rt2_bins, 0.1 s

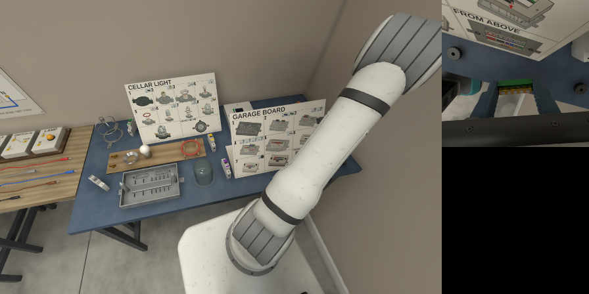R 273 -435 101, 0 -1 -100, 27 -96 1, 47. Base. Head -19 53. Camera -6 126 758, 57 -20 -80, -33 -94 0

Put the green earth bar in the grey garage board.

0 134 149 136 128 128 126 171 128 128 128 128 128
